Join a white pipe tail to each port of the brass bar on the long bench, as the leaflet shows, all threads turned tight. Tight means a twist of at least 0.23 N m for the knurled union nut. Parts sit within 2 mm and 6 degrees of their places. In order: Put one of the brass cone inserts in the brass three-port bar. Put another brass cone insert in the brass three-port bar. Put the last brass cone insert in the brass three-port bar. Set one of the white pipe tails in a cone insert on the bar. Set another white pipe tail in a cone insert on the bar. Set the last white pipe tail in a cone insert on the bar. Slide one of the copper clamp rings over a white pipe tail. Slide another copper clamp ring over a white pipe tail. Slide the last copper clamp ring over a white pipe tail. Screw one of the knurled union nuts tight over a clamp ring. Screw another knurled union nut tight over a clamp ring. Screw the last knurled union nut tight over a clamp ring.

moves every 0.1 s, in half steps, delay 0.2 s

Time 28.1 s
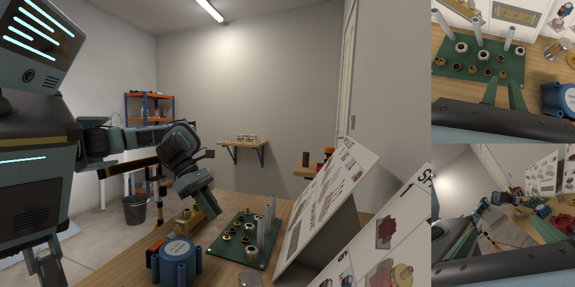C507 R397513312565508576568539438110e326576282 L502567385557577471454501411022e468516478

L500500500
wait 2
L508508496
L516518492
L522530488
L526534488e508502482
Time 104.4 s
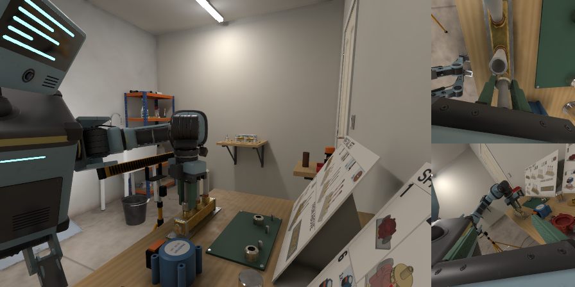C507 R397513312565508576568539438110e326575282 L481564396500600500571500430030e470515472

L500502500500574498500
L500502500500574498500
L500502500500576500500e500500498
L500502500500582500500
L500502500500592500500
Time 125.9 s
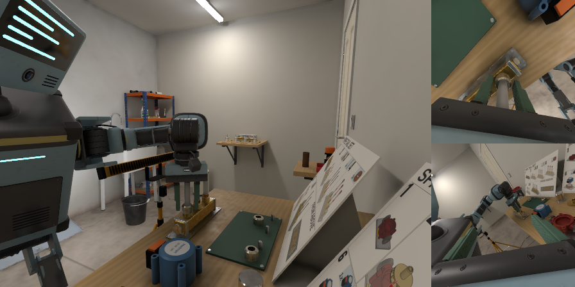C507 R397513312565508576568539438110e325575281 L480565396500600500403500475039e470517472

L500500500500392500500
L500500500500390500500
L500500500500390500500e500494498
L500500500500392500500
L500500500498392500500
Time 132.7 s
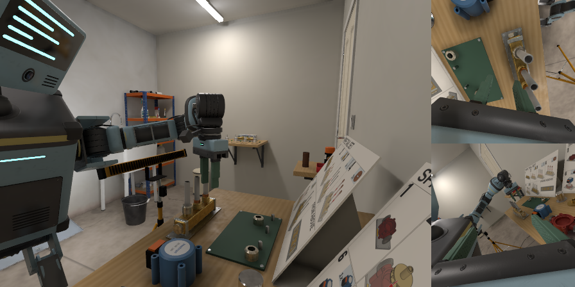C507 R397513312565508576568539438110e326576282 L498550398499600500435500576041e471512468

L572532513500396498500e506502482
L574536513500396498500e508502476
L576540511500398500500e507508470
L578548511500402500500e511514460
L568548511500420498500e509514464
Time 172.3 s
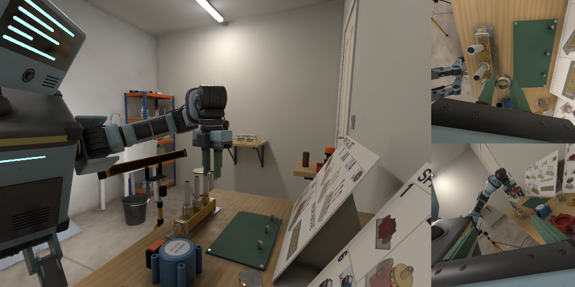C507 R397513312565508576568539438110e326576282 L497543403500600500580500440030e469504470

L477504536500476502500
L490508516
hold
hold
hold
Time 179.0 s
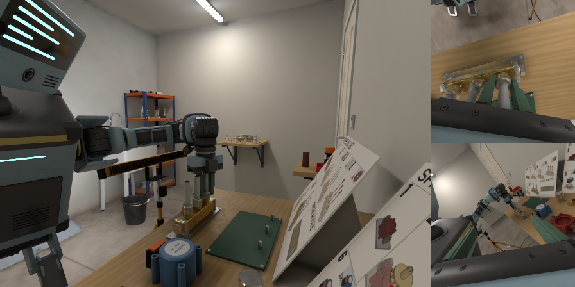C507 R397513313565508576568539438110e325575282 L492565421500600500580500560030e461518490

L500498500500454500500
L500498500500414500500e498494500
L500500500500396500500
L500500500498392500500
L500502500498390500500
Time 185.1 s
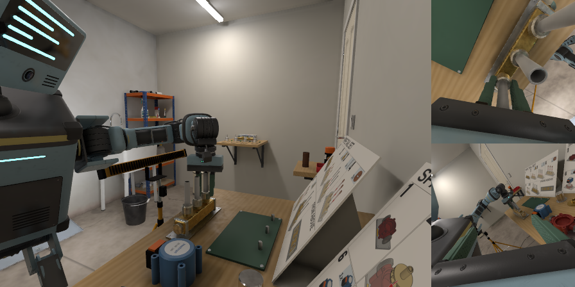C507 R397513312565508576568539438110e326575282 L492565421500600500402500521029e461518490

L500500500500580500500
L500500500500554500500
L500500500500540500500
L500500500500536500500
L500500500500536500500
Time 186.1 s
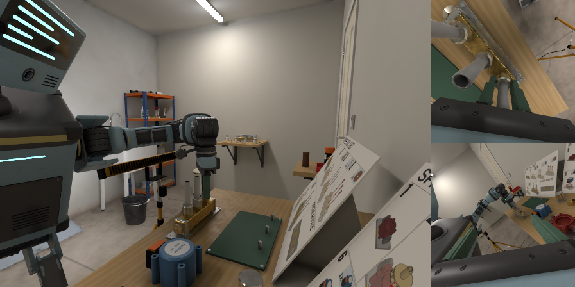C507 R397513312565508576568539438110e326575282 L492565421500600500485500599029e461518490

L500500500500580500500
L500500500500554498500
L500500500500540498500
L500500500500536500500
L500500500502536500500
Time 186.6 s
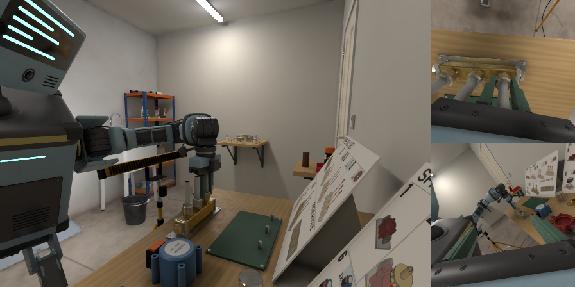C507 R397513312565508576568539438110e326575282 L492565421500600500559500580029e461518490

L500500500502534500500
L500500500500520500500
hold
hold
L500500500500500498510
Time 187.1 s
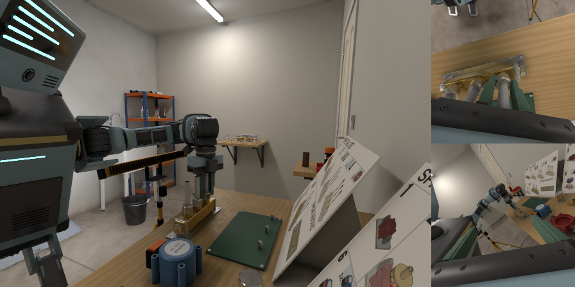C507 R397513312565508576568539438110e326575282 L492565421500600500580500560029e461519490

hold
L500500500500500500500
hold
L500500500500494500500
L500500500500456500500e498494498
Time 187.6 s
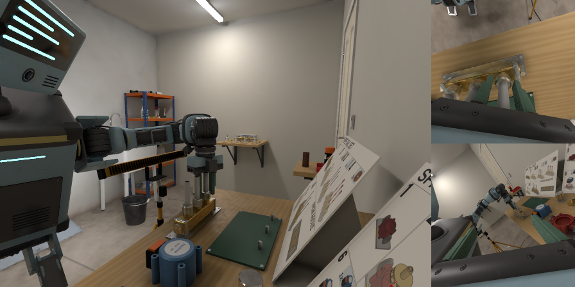C507 R397513312565508576568539438110e326575282 L492565421500600500580500560039e461519490

L500500500500414500500
L500500500500394500500
L500500500500392500500
L500500500498390500500
L500500500498390500500e496494502
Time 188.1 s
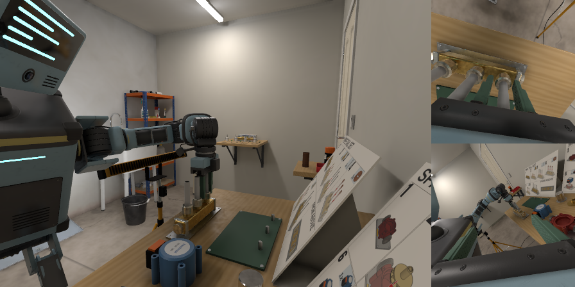C507 R397513312565508576568539438110e326576282 L492565421500600500531500595039e461518490

L500500500498390500500
L500500500500392500500
L500502500500392502500
L500500500498390500500
L500500500498390500500
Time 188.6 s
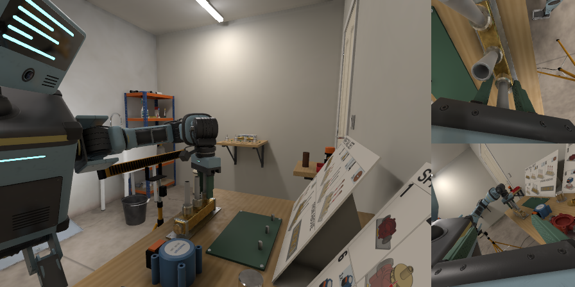C507 R397513312565508576568539438110e325575282 L492565421500600500436500577039e461518490

L500500500500390500500e498496500
L500500500500390500500
L500498500500390500500
L500500502500392500500
L500500500498392500500
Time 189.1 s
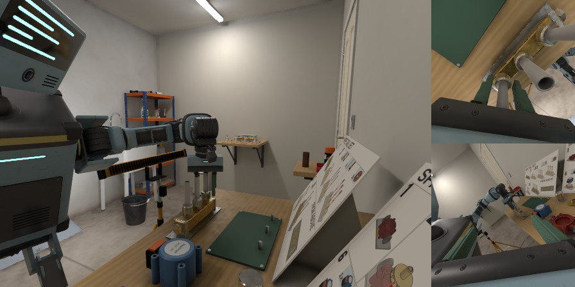C507 R397513312565508576568539438110e326575282 L492565420500600500401500486039e461518490

L500500500498390500500e498496500
L500500500500390500500
L500500500500390500500
L500502500500390500500
L500500500500392500500
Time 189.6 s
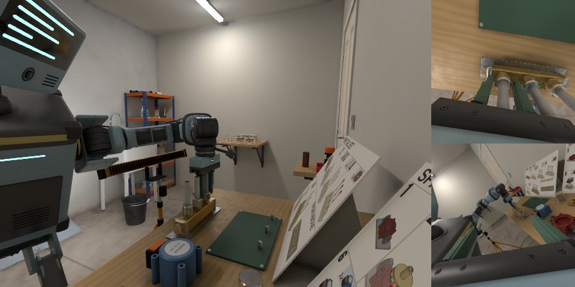C507 R397513312565508576568539438110e325575282 L492565421500600500459500409039e461517490

L500500500500392500500e498496500
L500500500498390500500
L500498500498390500500
L500500500500390500500
L500500500500390500500
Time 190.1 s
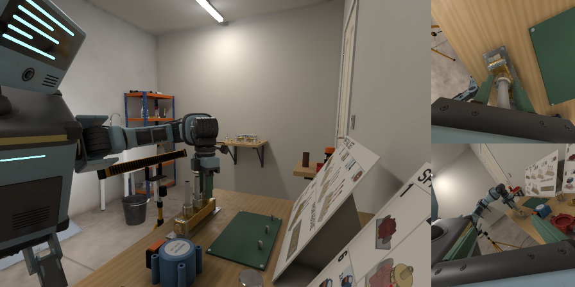C507 R397513312565508576568539438110e325575282 L492565421500600500556500417039e461517490

L500500500500392500500e498496500
L500500500498398500500
L500500500498436500500
L500502500500476500500
hold
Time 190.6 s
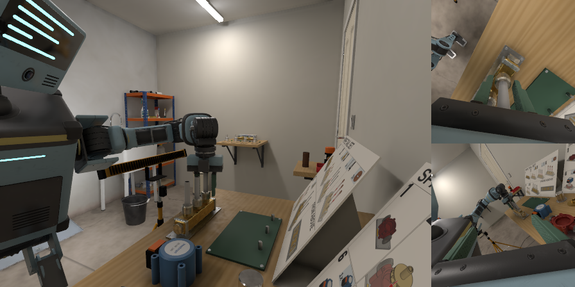C507 R397513312565508576568539438110e325575282 L492565420500600500600500497039e460517490

hold
L498500500500500500481
hold
hold
hold
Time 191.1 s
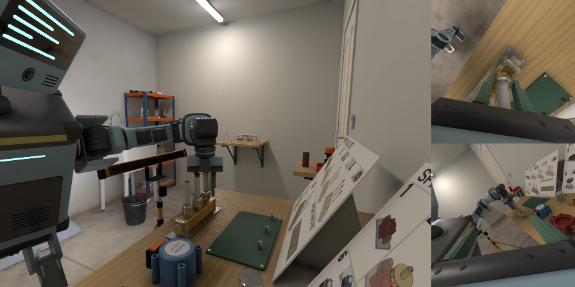C507 R397513312565508576568539438110e325575282 L492565420501600500600499502031e460518490

L500500500500508502500
L500500500500546502500
L500500500500586500500
L500500500502606500500
L500500500502608500500e498494498
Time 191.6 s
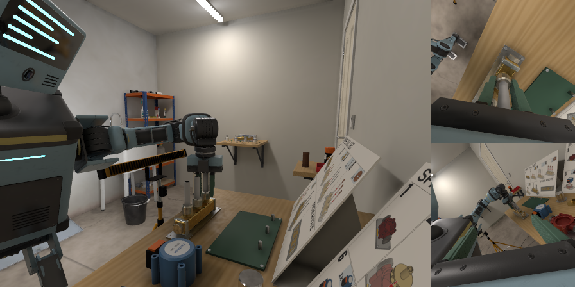C507 R397513312565508576568539438110e325575282 L492565420500600500598500479030e461518490

L500500500500610500500
L500500500502610500500
L500500500502610500500
L500500500500610500500
L500500500500610500500
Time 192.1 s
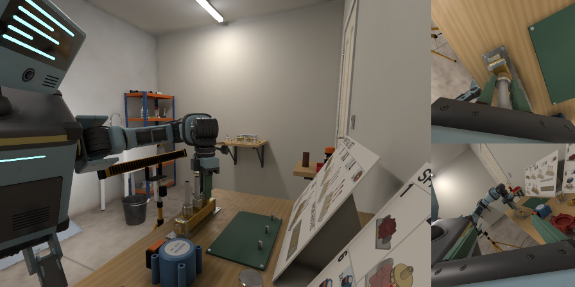C507 R397513313565508576568539438110e326575282 L492565421500600500535500406030e461517490

L500500500500608500500e498496500
L500500500500608500500
L500500500500610500500
L500500500500610500500
L500500500500610498500
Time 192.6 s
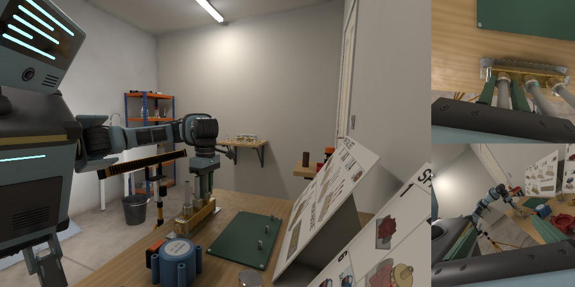C507 R397513313565508576568539438110e325575282 L492565421500600500439500421030e460518490

L500500500500610498500
L500500498502610500500e500496498
L500500498502610498500
L500500498500610498500
L500500500500610500500
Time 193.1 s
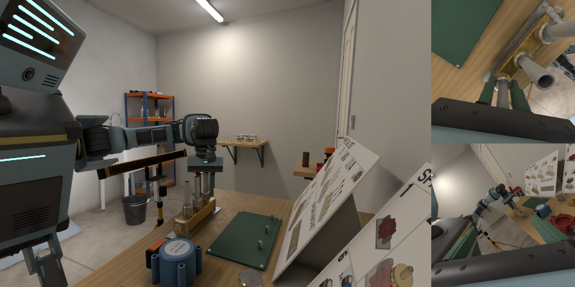C507 R397513313565508576568539438110e325575282 L492565421500600500400500509030e461518490

L500500500500610500500
Re500500498 L500500500500608500500e498494500
L500500498500604500500
L500500500500580498500
L500500500500554498500
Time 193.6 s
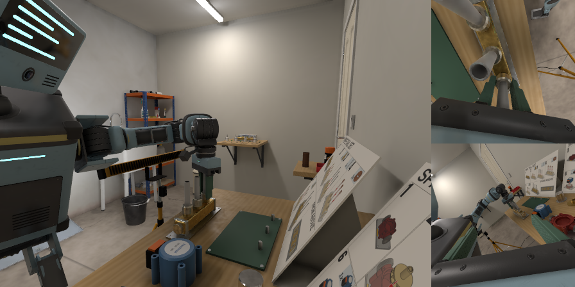C507 R397513312565508576568539438110e325575282 L492566421500600500455500589030e461518490

L500500500500538500500
L500500500500536500500
L500500500500536500500
L500500500500540500500
L500500500502566500500
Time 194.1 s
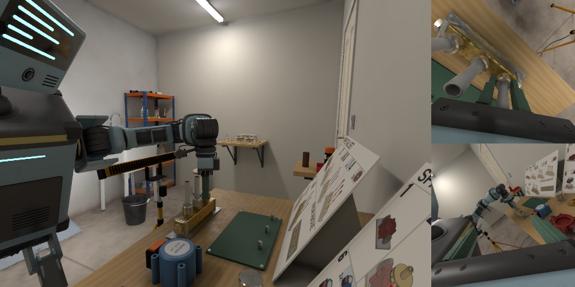C507 R397513312565508576568539438110e325575282 L492566421500600500500500600030e461518490

L500500500502588500500
L500500500502576500500
L500500500500552500500
L500500500500540500500
L500500500502536500500e498494498
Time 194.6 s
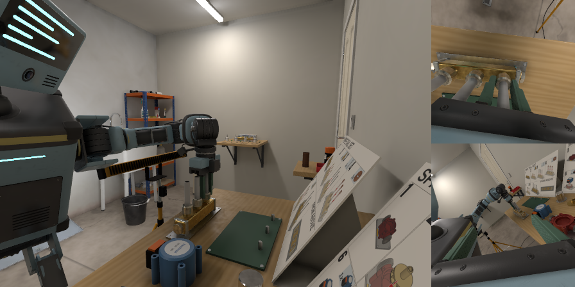C507 R397513312565508576568539438110e325575282 L492566421500600500556500583030e461519490

L500500500500536498500
L500500500500534498500
L500500500502522500500
hold
hold
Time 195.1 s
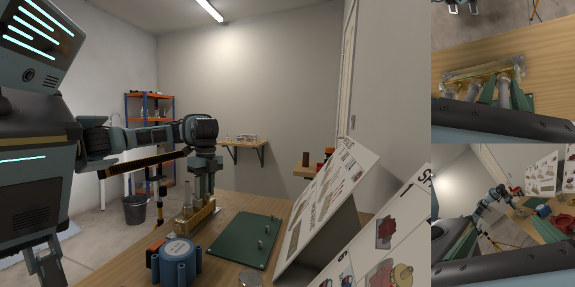C507 R397513312565508576568539438110e325575282 L492566420500600500580500560030e460518490

L500500500500498498510
hold
L500500500500500500500
hold
L500500500500492500500
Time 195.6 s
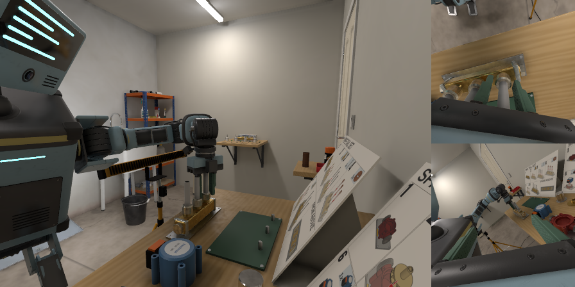C507 R397513312565508576568539438110e325575282 L492566420500600500580500560040e461518490

L500500500500454500500
L500500500500414500500
L500500500500396500500
L500500500500392500500e498496500
L500500500500390500500
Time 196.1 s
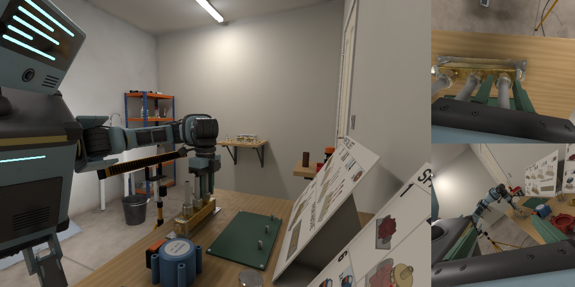C507 R397513312565508576568539438110e325575282 L492566420500600500549500587040e461518490

L500500500498390500500
L500502500498390500500
L500500500498390500500
L500500500500390500500e498494498
L500500500500392500500
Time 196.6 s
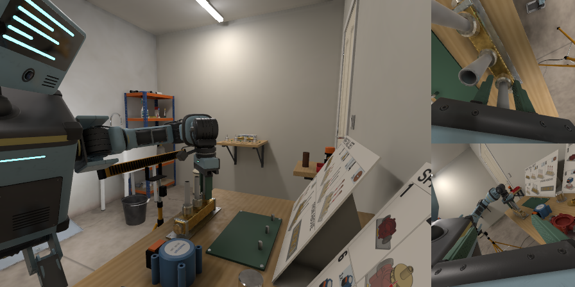C507 R397513312565508576568539438110e325575282 L492566420500600500452500588040e461518490

L500498500498392500500
L500500500498390500500
L500500500500390500500
L500500500500390500500
L500500500498390500500e496496502
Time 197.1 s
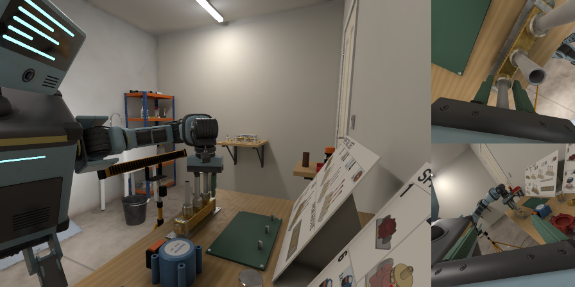C507 R397513313565508576568539438110e325575281 L492566420500600500400500506040e461518490

L500500500498390500500
L500500500500392500500
L500502500500392500500
L500500500498390500500
L500500500498390500500e496494502
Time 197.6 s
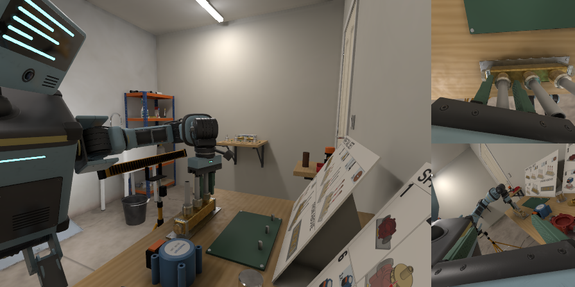C507 R397513313565508576568539438110e325575281 L492566420500600500441500419040e461518490

L500500500500390500500
L500498500500390500500
L500500500498390502500
L500500500498390500500
L500500500500390500500
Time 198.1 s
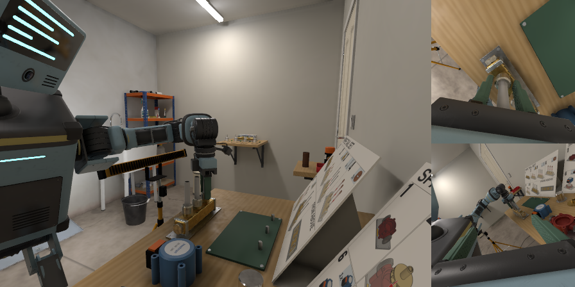C507 R397513312565508576568539438110e325575282 L492566420500600500538500408040e461517490

L500500500500392500500
L500500500500392500500e498494500
L500500500500398500500
L500500500498434500500
hold
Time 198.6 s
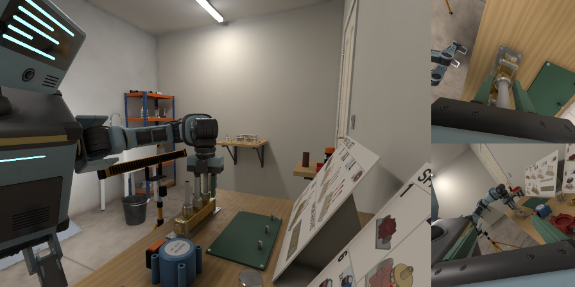C507 R397513312565508576568539438110e325575282 L492566421500600500598500482040e461518490

hold
hold
L500500500500500500480
hold
hold
L500500500
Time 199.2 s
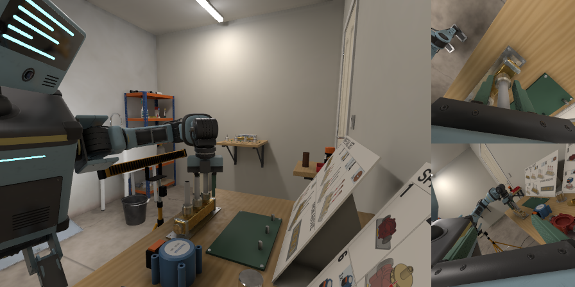C507 R397513312565508576568539438110e325575282 L492566421500600500600500502032e460517490

L500500500500526500500
L500500500502568500500
L500500500502600500500
L500500500502610500500
L500500500500612500500e498496498
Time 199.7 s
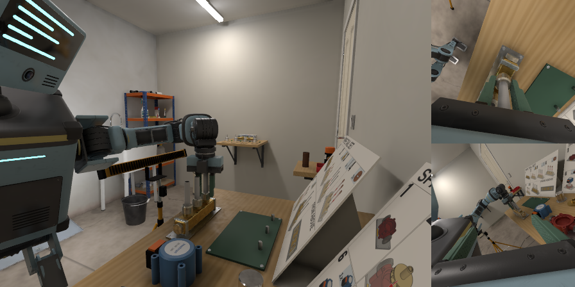C507 R397513313565508576568539438110e325575282 L492566421500600500595500470030e460518490

L500500500502612500500
L500500500502612500500
L500500500502612500500
L500500500502612500500
L500500500502612500500
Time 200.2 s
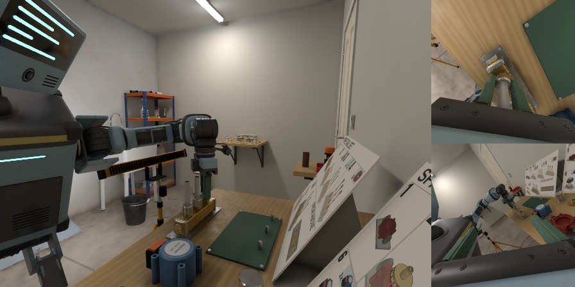C507 R397513313565508576568539438110e325575282 L492566421500600500523500403030e460518490

L500500500502612500500e500496498
L500500500502612500500
L500500500502612500500
L500500500500612500500
L500500500500612500500
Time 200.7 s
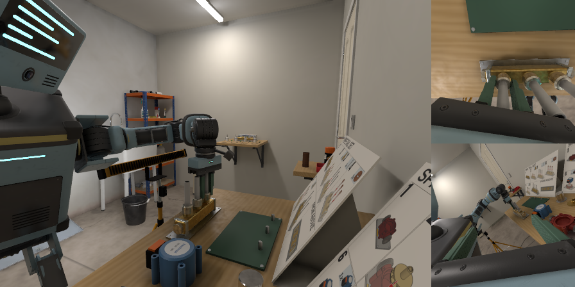C507 R397513312565508576568539438110e325575282 L492566421500600500428500430030e461518490

L500500500502612500500e498496498
L500500500502612498500
L500500500500612498500
L500500500500612500500
L500500500500612500500
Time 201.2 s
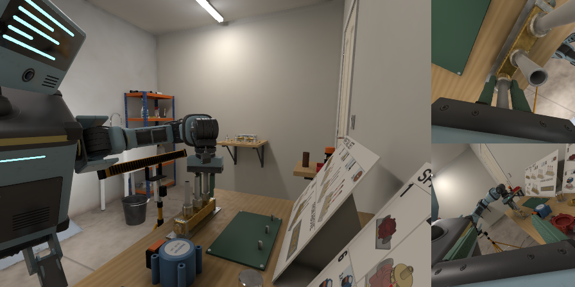C507 R397513312565508576568539438110e325575282 L492566421500600500403500526030e461518490

L500500500500612500500e498496500
L500500500500612498500
L500500500500602498500
L500502500502580500500
L500502500502566500500
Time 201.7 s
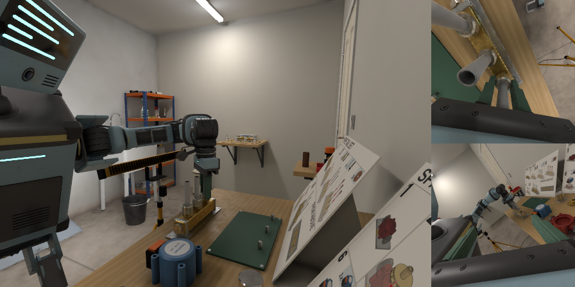C507 R397513312565508576568539438110e325575282 L492566421500600500470500596030e460518490

L500502500500560500500
L500500500500546500500
hold
L500502500500508500500
hold
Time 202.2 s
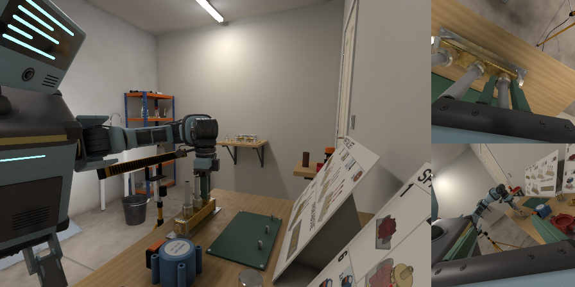C507 R397513312565508576568539438110e325575282 L492566421500600500520500598029e461519490

hold
L500502500500504500515
hold
hold
hold
L500490500500500500500
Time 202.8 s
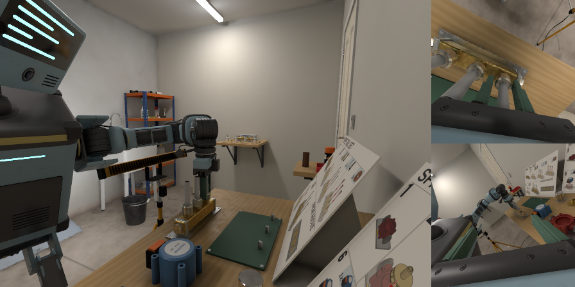C507 R397513312565508576568539438110e325575282 L492566421500600500522500598044e461519490

L500476500
L500454500e500482494
L500432500
L498416500
L492414502
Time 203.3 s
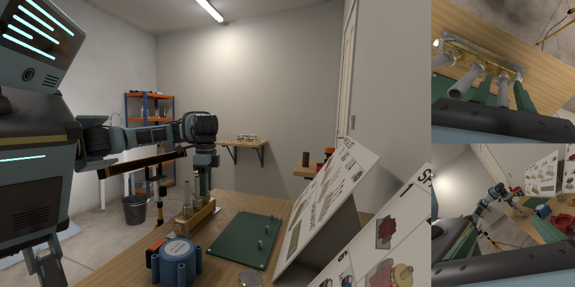C507 R397513313565508576568539438110e325575282 L492561421500600500522500597044e461517490

L478422508
L460438519
L454458521
L460476519
L474492510
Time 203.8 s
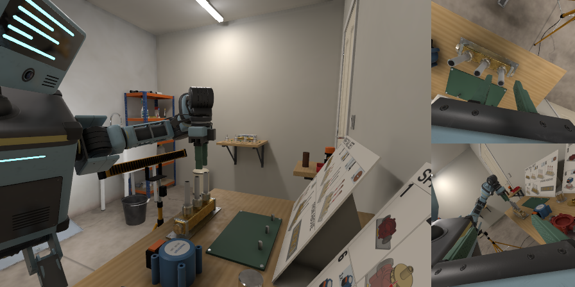C507 R397513312565508576568539438110e325575282 L487540422500600500523500597044e460513489

L490498504
hold
hold
hold
hold
